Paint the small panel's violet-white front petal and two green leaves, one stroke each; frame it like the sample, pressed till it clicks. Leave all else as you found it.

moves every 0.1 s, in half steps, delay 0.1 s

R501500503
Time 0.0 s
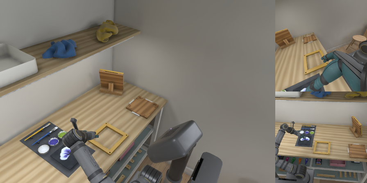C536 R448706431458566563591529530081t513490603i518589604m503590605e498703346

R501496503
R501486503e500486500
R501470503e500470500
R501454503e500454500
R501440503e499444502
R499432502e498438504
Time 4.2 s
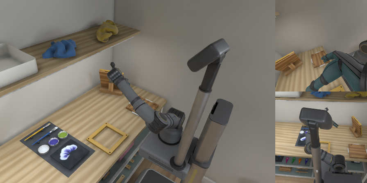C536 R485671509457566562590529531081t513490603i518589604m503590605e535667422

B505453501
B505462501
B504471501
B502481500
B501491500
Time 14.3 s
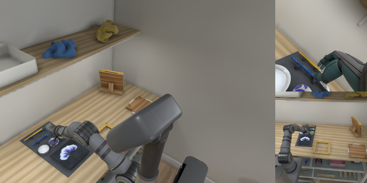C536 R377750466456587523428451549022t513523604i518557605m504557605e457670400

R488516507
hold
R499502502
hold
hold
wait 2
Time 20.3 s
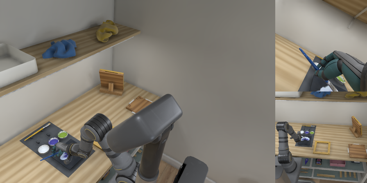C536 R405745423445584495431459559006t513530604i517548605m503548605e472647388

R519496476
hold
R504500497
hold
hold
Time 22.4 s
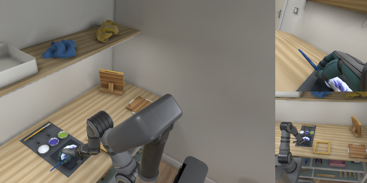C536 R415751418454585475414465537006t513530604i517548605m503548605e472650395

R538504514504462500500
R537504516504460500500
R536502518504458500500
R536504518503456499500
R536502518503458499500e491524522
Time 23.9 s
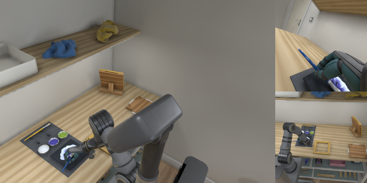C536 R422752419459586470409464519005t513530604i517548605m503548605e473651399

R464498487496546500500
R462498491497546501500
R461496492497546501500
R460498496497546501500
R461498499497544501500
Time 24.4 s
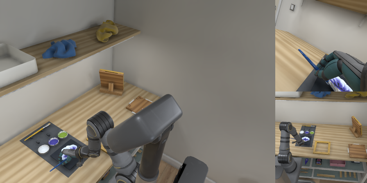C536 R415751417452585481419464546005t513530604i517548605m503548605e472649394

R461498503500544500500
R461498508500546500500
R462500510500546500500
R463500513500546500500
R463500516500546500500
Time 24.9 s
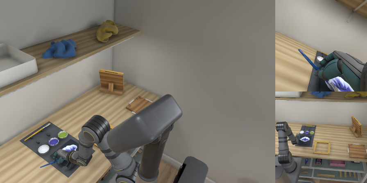C536 R406751419448585497438465570005t513530604i517548605m503548605e469648387

R464498518502546501500
R465500521502546501500
R466500524500546500500
R468500524500546500500
R471498528500546500500
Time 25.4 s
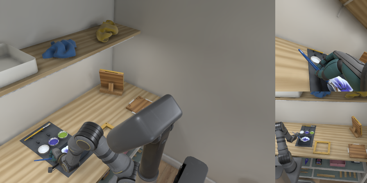C536 R399751423449585514463464586005t513530604i517548605m503548605e464651380

R473498529500546500500
R477500529500544500500
R481500526500540500500
R488496521500530500500
R496490513500520500500
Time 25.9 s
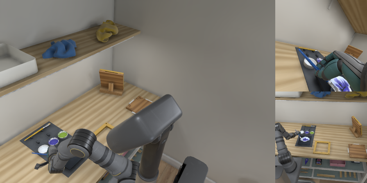C536 R393751429456585528491464593005t513530604i517548605m503548605e458656375

R505482507
R512474503
R513470502500496500500
R509470504501490498500
R499476506503480495500
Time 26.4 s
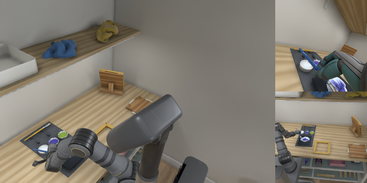C536 R394747430458585531496464593005t513530604i517548605m503548605e460654374

R490482511502470492500
R482488514503460490500
R481492517503456488500
R477494520505452489500
R473496527506454487500
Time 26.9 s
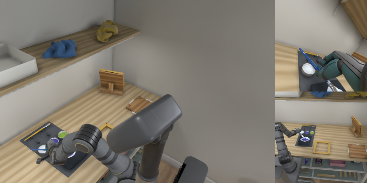C536 R392744432457587522472463589005t513530604i517548605m503548605e463651377

R465504545510456489500
R458512564514458489500
R449522586520458490500
R445526600524460492500
R440530609526460493500
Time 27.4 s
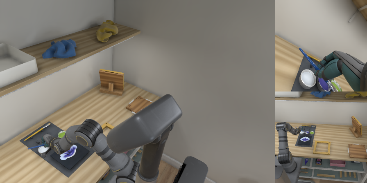C536 R383746443458589518443459571005t513530604i517548605m503548605e462655387

R439530611528462493500
R439530608528462493500
R444526602525466494500
R455520583520472496500
R469514563514480498500
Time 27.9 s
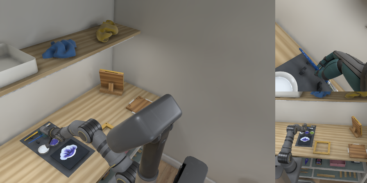C536 R370752465458588523425452545005t513530604i517548605m503548605e459672406

R482508536509488500500
hold
hold
hold
R500498500
hold
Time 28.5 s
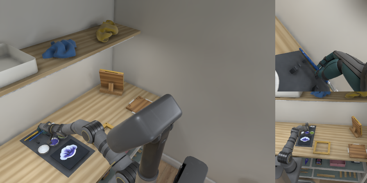C536 R367754471456587525422450537005t513530604i517548605m503548605e461682413

R500500500
R500506500
R503512499
R503520499
R503524499502500501500
R500524500
R500520500
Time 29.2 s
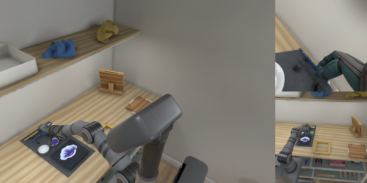C536 R367756471456586525422450537005t513530604i517548605m503548605e460683413

R500514500
R502508501
hold
hold
hold
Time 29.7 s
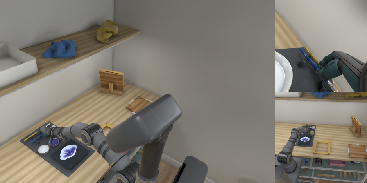C536 R367759471456586525422449537005t513530604i517548605m503548605e459686413

Rt498493500i500507500m500507500
Rt498487499i499510499m500512499
Rt497482498i499510499m500511498
Rt498490499i500508499m500508499
Rt500501500i501501501m500500501
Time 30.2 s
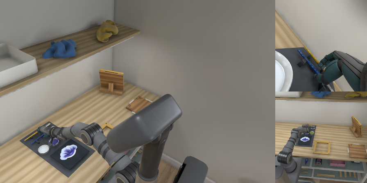C536 R367759471456586525422449537027t511518603i516557604m503558604e459686413

Rt502508502i501498501m500497502
Rt502508502
hold
Ri500499500
Ri500499501
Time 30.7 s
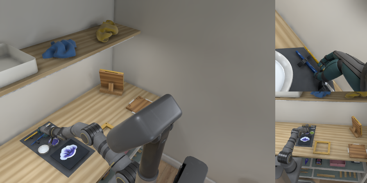C536 R367759471456586525422449537018t512525605i517556605m503556605e460686413

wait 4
R500492500
R500482500499500497500
R503472499495502491500
R504466495492502485500
R506470492483502476500
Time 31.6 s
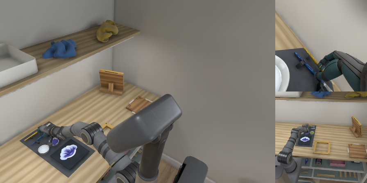C536 R367757471457587525421451537018t512525605i517556606m503556605e460684413

R509476491480502468500
R510478494476504462500
R512474497477506460500
R512476497475506461500
R514480494475504464500
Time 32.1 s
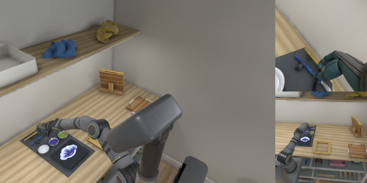C536 R370753469479597514414475544018t512525605i517556606m503556605e467683420

R511488492477502469500
R509492491485500477500
R505496494491500487500
hold
R501498498499500497500
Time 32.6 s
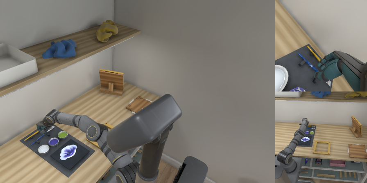C536 R372750467499600501412499548018t512525605i517556606m503556605e464689419

R500500500
hold
hold
hold
B504500500
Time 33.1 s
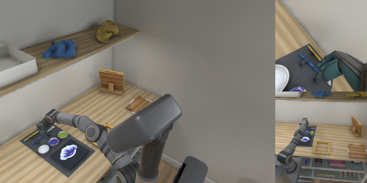C536 R373750467500600500412500548018t512525605i517556606m503556605e464690419

B514500500
B523500500
B524500500
B514500500
hold
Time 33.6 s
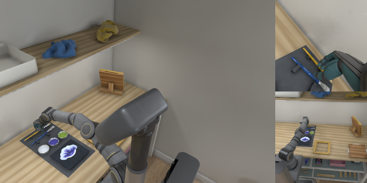C536 R365751472501600500412500548018t512525605i517556606m503556605e458690423

hold
hold
hold
hold
hold
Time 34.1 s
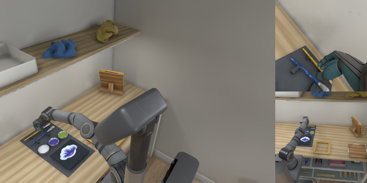C536 R366750471500600500412500548018t512525605i517556606m503556605e457690423

hold
Rt500497501i500505501m500497498
Rt500486502i499516502m501486488
Rt500473500i497527500m501482474
Rt501469497i496528497m502484465
Rt501475496m501493469
Rm501498484
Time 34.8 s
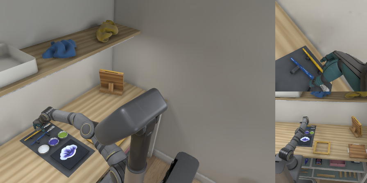C536 R366750472500600500412500548048t512499605i514583606m504537575e457690423

Rm500499494
Rm500500497
hold
Rt500505501i499495501
Rt500510499i499489496
Rt500514494i500484489
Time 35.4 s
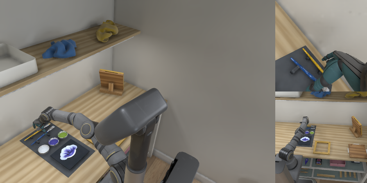C536 R366750472500600500412500548057t513492603i513586604m505536563e457690423

Rt500515488i500486487
Rt500512488i501489490
Rt500511492i500490496
Rt501510496i501490499
Rt501510499i501489500
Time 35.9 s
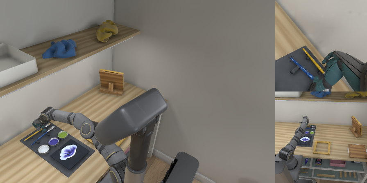C536 R366750472500600500412500548026t513512592i513565592m505536563e457690423

Rt501510499i501495500
Rt500506500i500497500
Rt500500499i501496498m500500499
Rt499494500i500499500m500501500
Rt500499500i500499500m500501500
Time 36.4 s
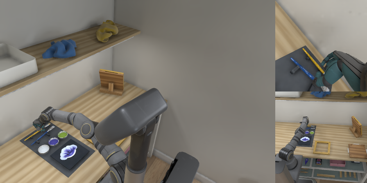C536 R366750472500600500412500548013t514521590i515556591m505536562e457690423

Rt501503500i500500501m500500501
Rt501504500
Rt500503499i500497499
Rt501510496i502489495m500500498
Rt500501500i500499500m500500499
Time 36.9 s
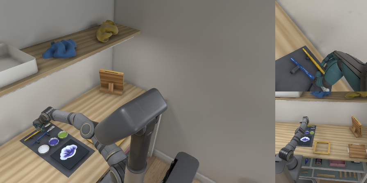C536 R366750472500600500412500548011t514522590i515555591m505536563e457690423

Rt500500501i500502501
Rm500500501
Ri499503501
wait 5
R501500498
hold
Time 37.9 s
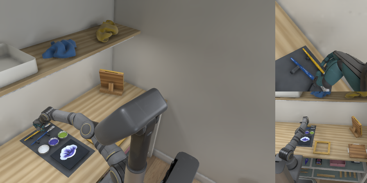C536 R366750471500600500412500548010t514524591i514555592m505536562e457690423

hold
R500498500
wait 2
R502504501
R504512502500498500500
R507524504500496500500
R508534506500494500500
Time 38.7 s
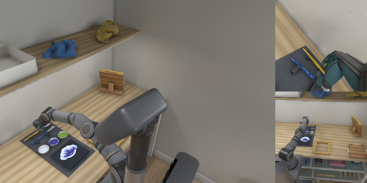C536 R366751471500600500412500548010t514524591i514555592m505536562e457690423

R508540506499494502500
R508542506499494502500
R506540505
R505534504500496500500
R504528502
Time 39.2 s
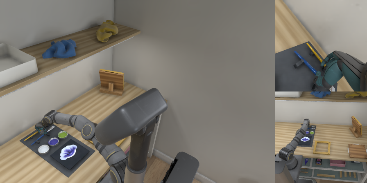C536 R367759472500600500410500544010t514524591i514555592m505536562e458694424

R502524501
R502520501
R500518500
R500514500
R500510500
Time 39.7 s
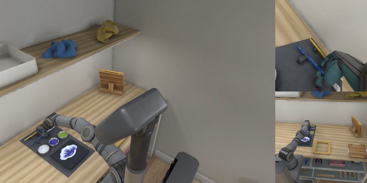C536 R367764473500600500410500543010t514524591i514555592m505536562e457698424

hold
Ri500501500
hold
hold
R503502499i500502500
R505502498
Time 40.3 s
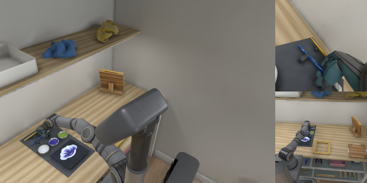C536 R367765473499600500410499543009t514523591i515554591m505536562e457699424

R506502496
Ri499502501
R504500497
hold
hold
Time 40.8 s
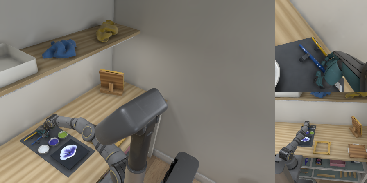C536 R368765472500600500410500543010t514523591i514557592m505536562e458697425

Ri500499500
hold
hold
Rt500505500i500495500
hold
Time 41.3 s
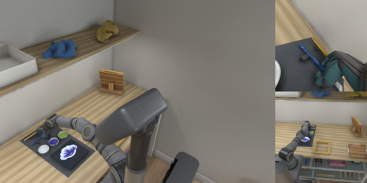C536 R368765472500600500410500543011t514523591i514557592m505536562e458697425

Rt500504500
Ri500495500
Ri500495500
Rt500501500
Rt500501500i500495500
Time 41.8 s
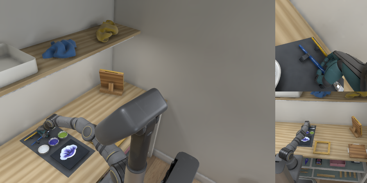C536 R368765472500600500410500543003t514528591i515551592m505536562e458697425

Rt500503500i500499500
Rt500500499i500499499
Rt501502498i501497498m500500498
Ri501496498m500500497
Rt501503498
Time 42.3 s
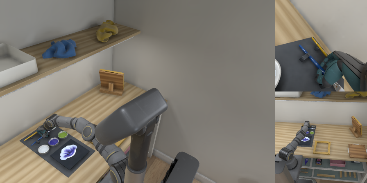C536 R368765472500600500410500543002t514529590i515550591m505536562e458697425

Rt500503499m500500497
Rm500500497
hold
Rm500500497
hold
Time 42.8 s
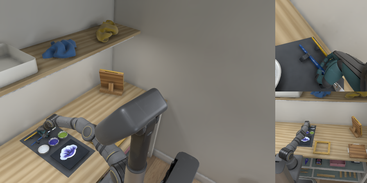C536 R368766472500600500410500543001t515529590i516548591m505537557e458697425

hold
R500496500i500497499m500501498
R499490502
R499484502
R499478502
R499472502
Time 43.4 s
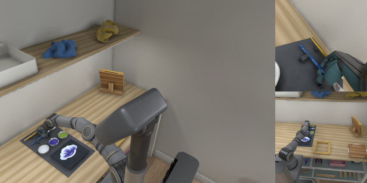C536 R368764472500600500410500543001t515529590i515548591m505538554e458697425

R500468500
R503468499
R503472499
R503482499
hold
